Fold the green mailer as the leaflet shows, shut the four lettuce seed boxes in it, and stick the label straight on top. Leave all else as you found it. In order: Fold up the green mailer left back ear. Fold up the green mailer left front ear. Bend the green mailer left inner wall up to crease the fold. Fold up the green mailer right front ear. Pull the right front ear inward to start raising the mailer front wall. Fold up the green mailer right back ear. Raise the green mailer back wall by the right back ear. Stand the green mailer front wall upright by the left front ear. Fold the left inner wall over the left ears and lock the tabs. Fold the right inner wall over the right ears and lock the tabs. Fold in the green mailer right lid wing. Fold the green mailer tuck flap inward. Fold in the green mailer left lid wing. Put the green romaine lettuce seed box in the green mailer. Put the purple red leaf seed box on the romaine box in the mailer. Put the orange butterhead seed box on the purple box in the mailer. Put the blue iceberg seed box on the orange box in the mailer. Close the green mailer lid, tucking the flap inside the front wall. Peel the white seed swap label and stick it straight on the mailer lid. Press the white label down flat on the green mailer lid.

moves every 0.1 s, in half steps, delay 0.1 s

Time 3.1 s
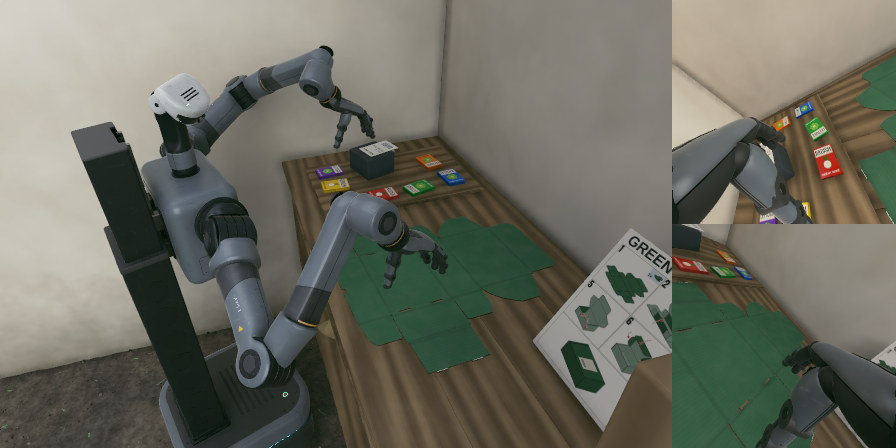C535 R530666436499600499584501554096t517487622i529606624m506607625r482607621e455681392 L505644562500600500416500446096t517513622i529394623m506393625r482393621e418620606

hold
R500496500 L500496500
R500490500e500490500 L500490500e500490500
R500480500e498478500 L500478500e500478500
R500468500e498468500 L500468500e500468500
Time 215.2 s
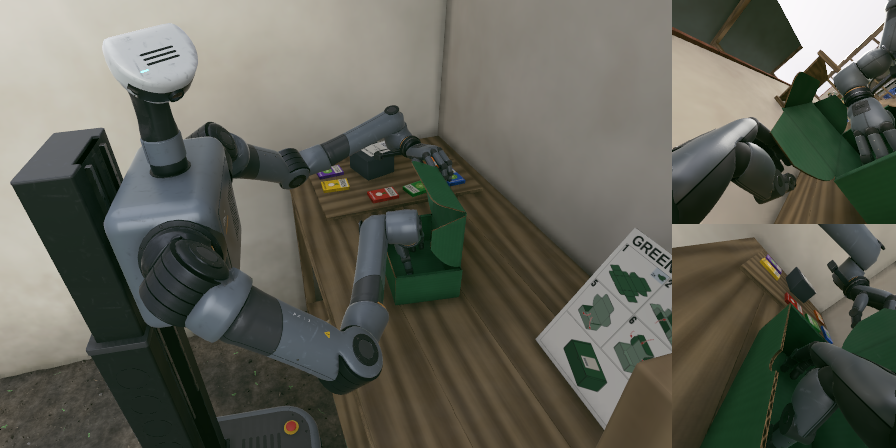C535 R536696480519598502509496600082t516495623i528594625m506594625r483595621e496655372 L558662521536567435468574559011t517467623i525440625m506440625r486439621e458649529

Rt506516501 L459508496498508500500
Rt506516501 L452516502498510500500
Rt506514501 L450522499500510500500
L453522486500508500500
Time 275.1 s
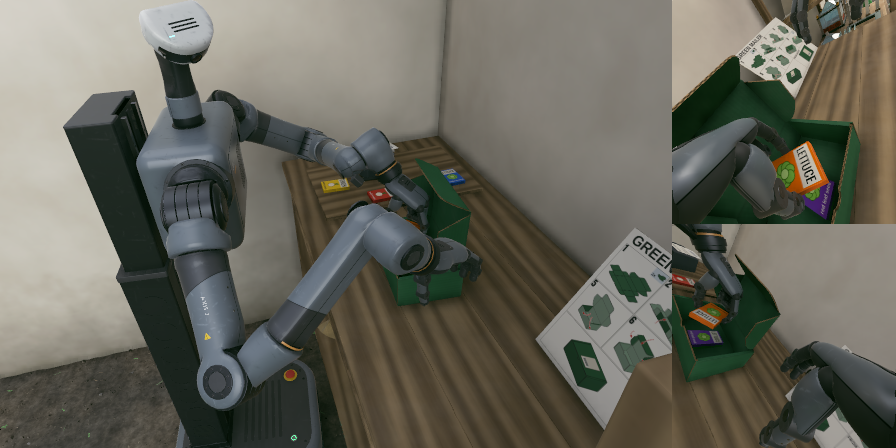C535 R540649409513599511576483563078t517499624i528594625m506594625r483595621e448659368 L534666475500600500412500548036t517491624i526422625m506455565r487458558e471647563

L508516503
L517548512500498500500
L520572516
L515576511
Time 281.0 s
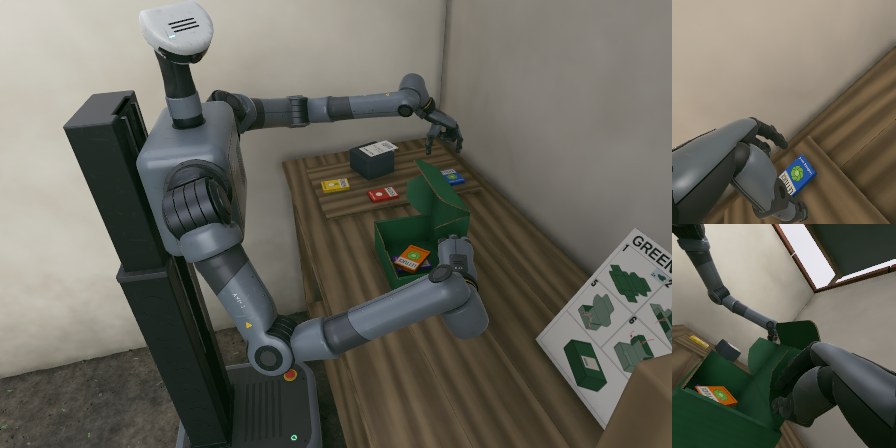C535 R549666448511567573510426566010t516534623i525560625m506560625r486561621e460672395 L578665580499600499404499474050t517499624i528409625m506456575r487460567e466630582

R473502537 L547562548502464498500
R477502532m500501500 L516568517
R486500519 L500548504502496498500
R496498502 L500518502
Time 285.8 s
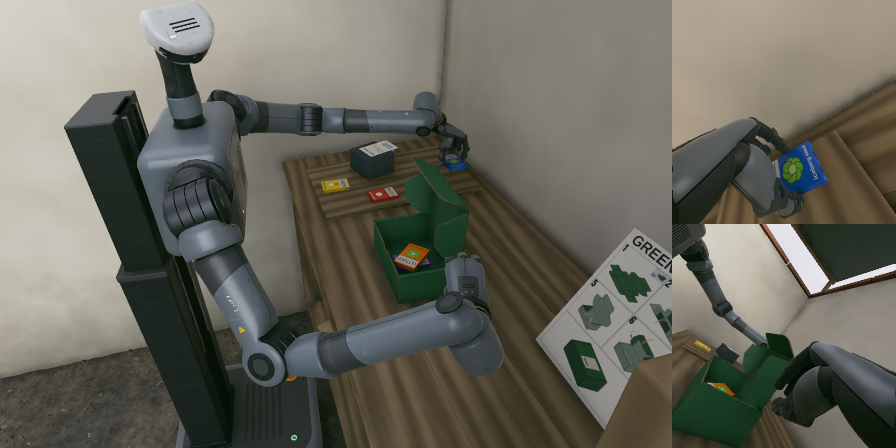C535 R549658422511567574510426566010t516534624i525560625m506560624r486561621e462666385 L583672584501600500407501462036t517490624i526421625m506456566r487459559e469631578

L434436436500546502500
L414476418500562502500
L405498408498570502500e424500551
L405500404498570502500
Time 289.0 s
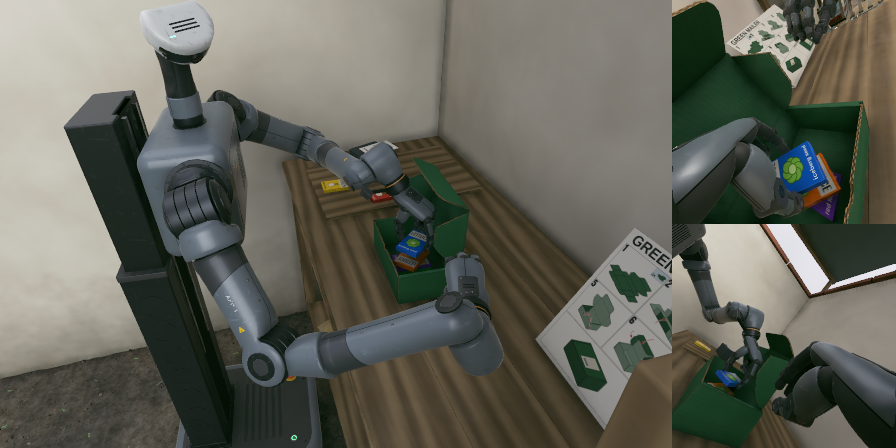C535 R549658422511567574510426566010t516534624i525560625m506560624r486561621e462666385 L540680479500600500411499546036t517490624i526421625m506456566r487458559e469649565

L500528500500498498500
L500522500t500493500i500506499m500499499r500499499
L500516500
hold
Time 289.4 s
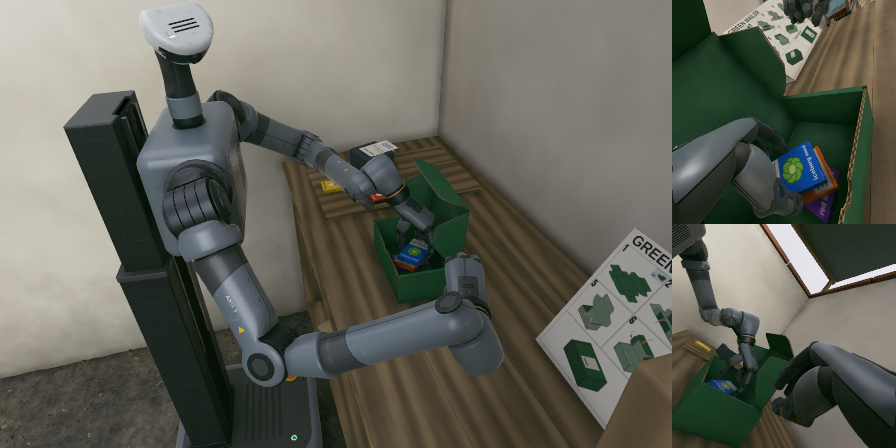C535 R549658422511567574510426566010t516534624i525560625m506560624r486561621e462666385 L540685479500600500411500546036t516490624i526421625m506455565r487458558e467651565

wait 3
Lt501495500i500505500
Lt500498500i500502500
Lt500501500i500499500
Lt500502500i500499500
Lt500502500i500498500
Lt500502500i500498500
Lt501505500i501493500m500500502r500501501
Lt501508500i501490500m500501505r500501505
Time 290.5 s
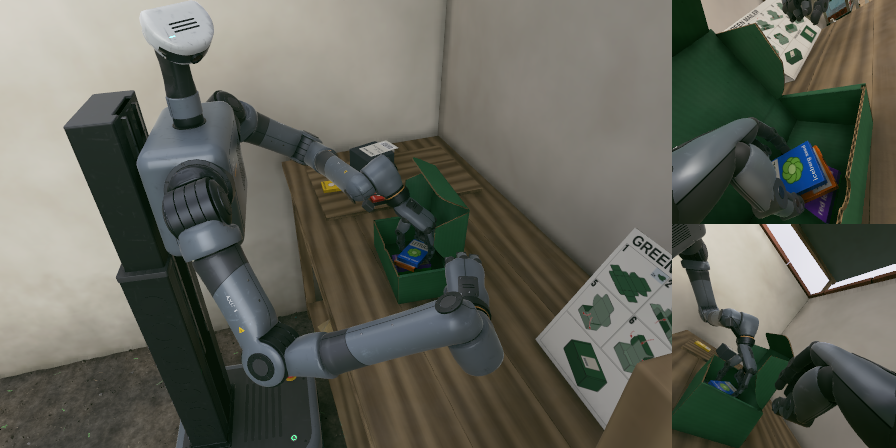C535 R549658422511567574510426566010t516534624i525560625m506560624r486561621e462666385 L540685479500600500411500546040t516493624i527418625m506455565r487458558e467651565

Lt501505500m500500506r500502506
Lm500500506r500501505
Lm500500505r500501504
Lm500501503
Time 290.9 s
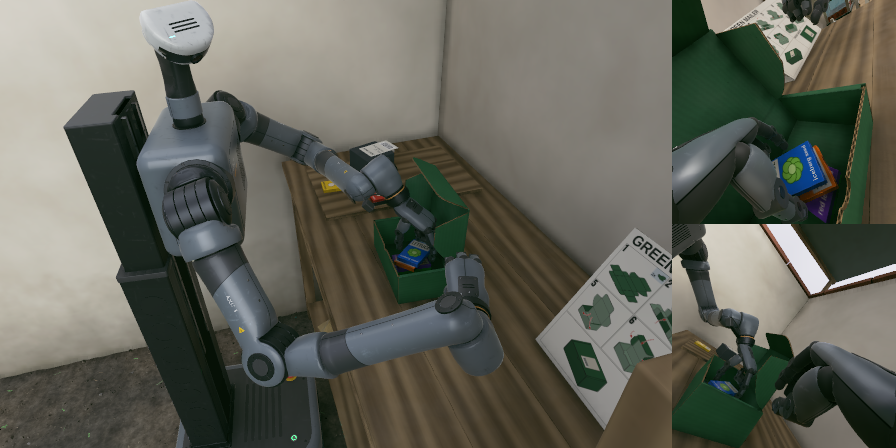C535 R549658422511567574510426566010t516534624i525560625m506560624r486561621e462666385 L540685479500600500411500546051t517499624i528409625m506456572r487460564e467651565

L500496500r500500502
L500484500m500500501
L498466500500502500500
L484432495500514500500
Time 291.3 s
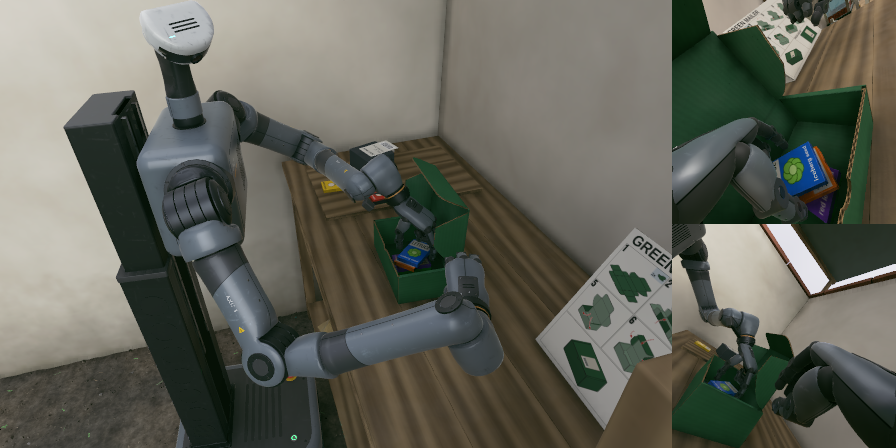C535 R549658422511567574510426566010t516534624i525560625m506560624r486561621e462666385 L540683479500600500411500546050t517499624i528409625m506456575r487460567e468650565

L465406493500528500500
L440416508500548502500
L420446527500568502500
L410470545500578502500
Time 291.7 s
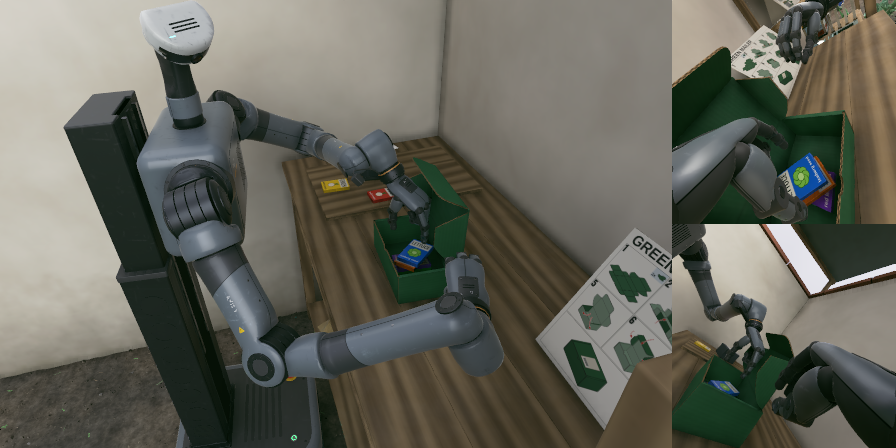C535 R549658422511567574510426566010t516534624i525560625m506560624r486561621e462666385 L531667480500600500427500568050t517499624i528409625m506456575r487460567e467642574

L414484548500574502500
L447492531500546502500
L481498510
L498502500
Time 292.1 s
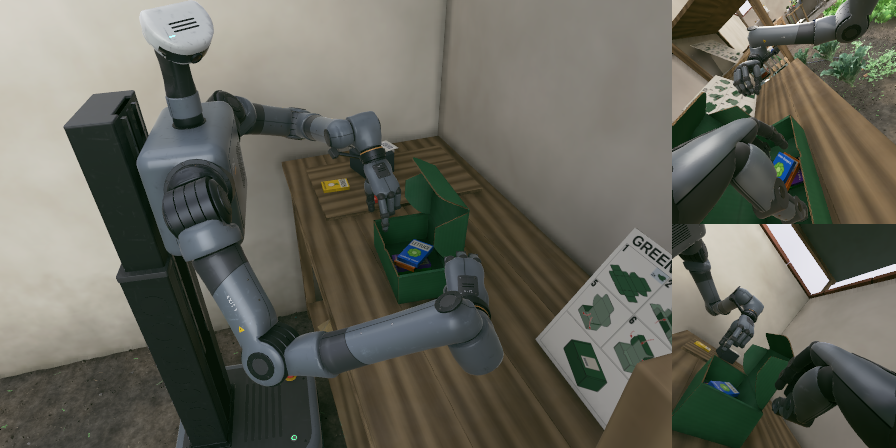C535 R549658422511567574510426566010t516534624i525560625m506560624r486561621e462666385 L517663488501600500461500592050t517499624i528409625m506456575r487460567e460638582

hold
hold
Lt500502500i500498500m500500504r500500501
Lt500506500i501493500m500497521r500501513
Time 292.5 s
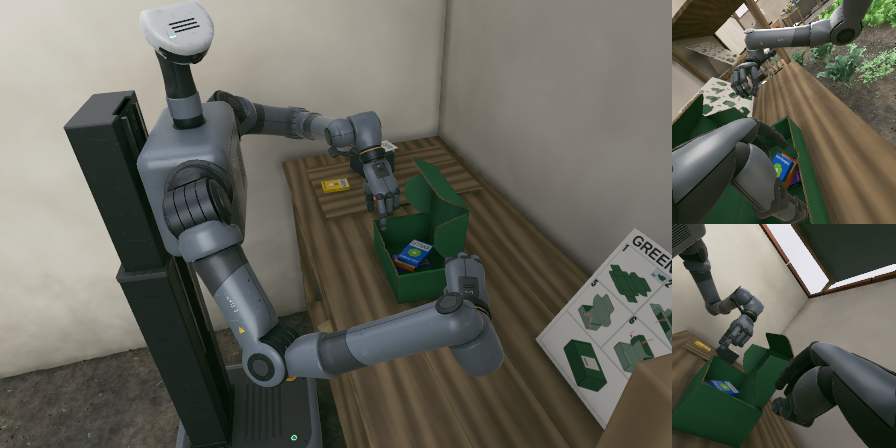C535 R549658422511567574510426566010t516534624i525560625m506560624r486561621e462666385 L517663488500600500461500592050t517499624i528409625m506456575r487460567e460638582

Lt500510499i501488499m500475541r500487540
Lt500511498i501489498m500451541r497456551
Lm500443525r495440538
Li500498499m500467509r496453513
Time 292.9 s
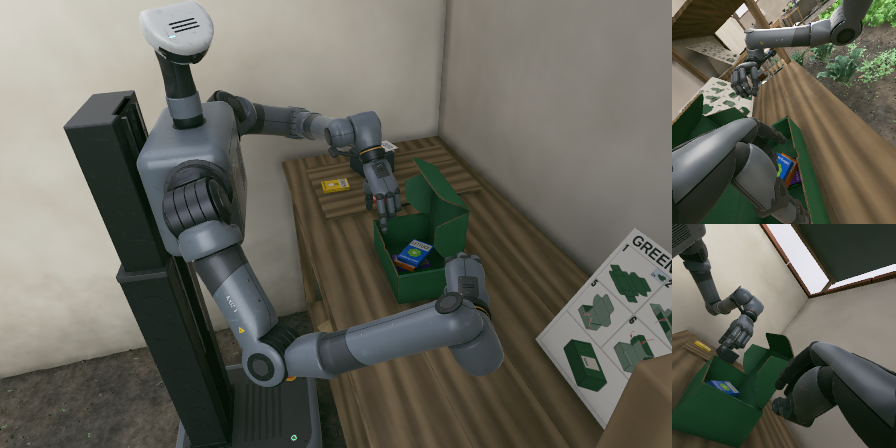C535 R549658422511567574510426566010t516534624i525560625m506560624r486561621e462666385 L517663488500600500461500592085t516510622i529396624m506421622r486434617e460638582

Lm500483500r498474500
Lm500493499r499488498
hold
Lr500497499
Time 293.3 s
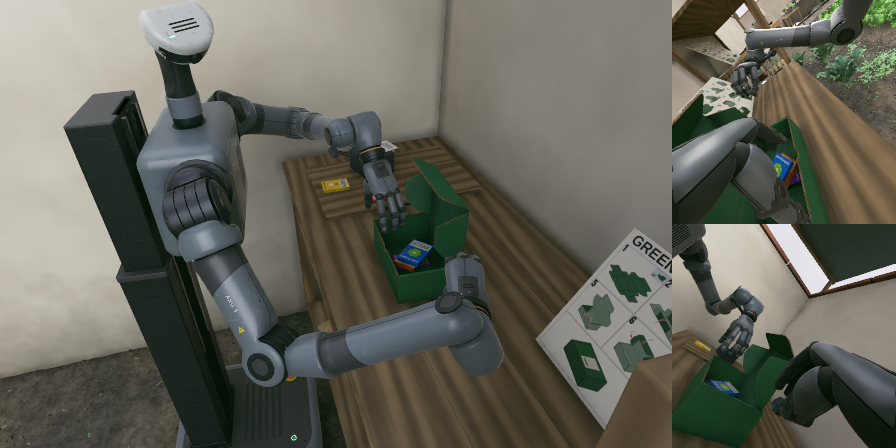C535 R549658422511567574510426566010t516534624i525560625m506560624r486561621e462666385 L517663488500600500461500592096t516512622i529398625m506394624r482395622e460638582

hold
hold
hold
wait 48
R454476484494508505500t500494500i501505500m500506500r500505500 L492498539498498500500t500489502i500504500m500506500r501506500
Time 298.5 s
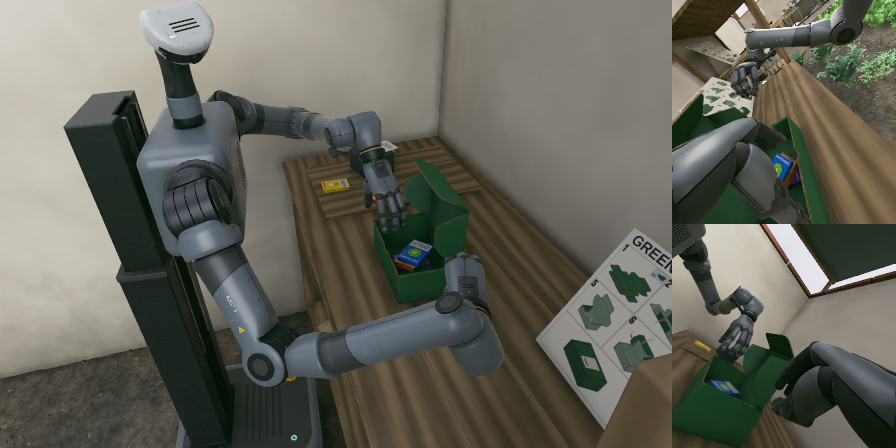C535 R549658422511567574510426566010t516534624i525560625m506560624r486561621e462666385 L517663488500600500461500592096t516512622i529397624m506393624r482393621e460638582

R409448474487516511500t500489500i501511500m500511500r499510500 L485496580494496503500i499510500m500512500r501512500
R401420491482524518500t500484500i501515500m500514500r499515500 L475494597494496503500t500491501i499506500m500511500r501511500
R425402517476530524500t500483500i502517500m500517500r499512501 L477492595494494503500i500500498m500506500r500505500
R472396547473534529500t500482500i502517500m500517500r499516500 L491498593493490507500i500497499m500501500r500502500
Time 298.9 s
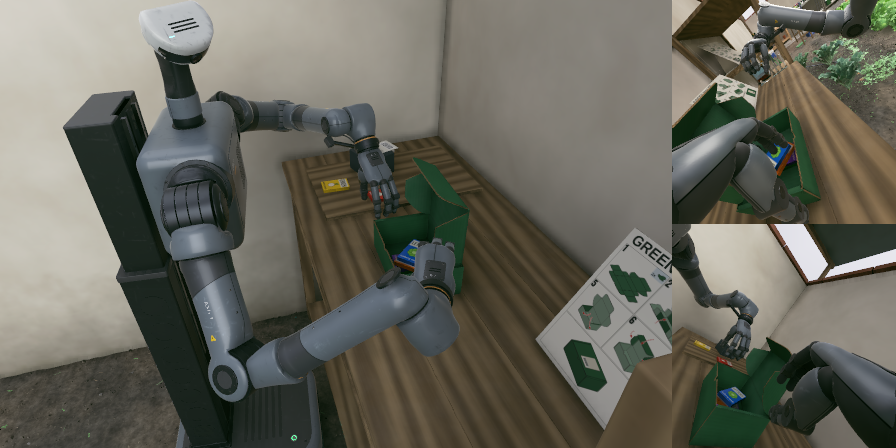C535 R532643420514578562530437572041t516518624i526576625m506575625r485575621e446667377 L513662506499600496458503591080t517501624i528405625m506405624r483405621e444633593

R511398571471536531500t500482500i502517500m500518500r498519500e552440449 L506504590487484511500t500494500i500502500m500502500
R527406594469540535500i501512500m500513500e590414450 L531512577479474516500t500499500m500501500
R528416608465544535500m500507500e615386457 L552520559472466519500t500501500
R526438610465546535500e623374481 L558522539470464519500
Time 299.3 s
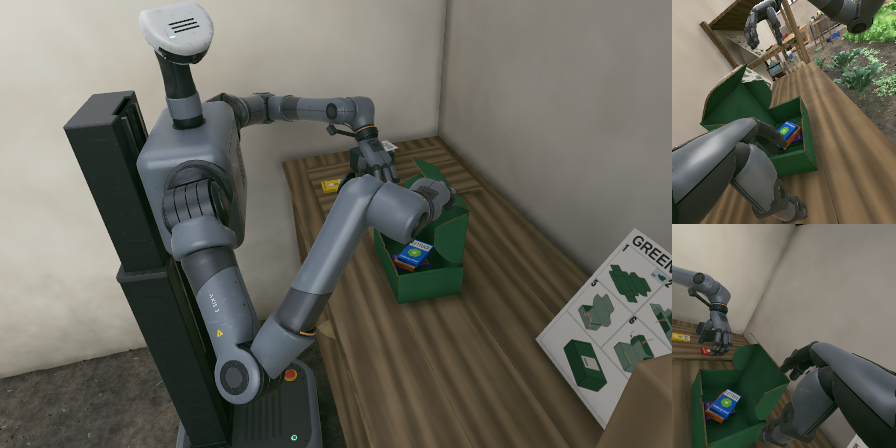C535 R535624437507593537563468570076t516501624i528593625m506593625r483593621e463648366 L518664522490597480441511580077t517499623i528406625m506406624r483406621e434631597

R524458606467546533500e626380514 L559522527472464519500
R528476604469542531500e630398558 L558522521471464517500
R534484611469542531500e631408596 L562522518469464517500
R543496619471538529500e618418622 L566526516470464519500
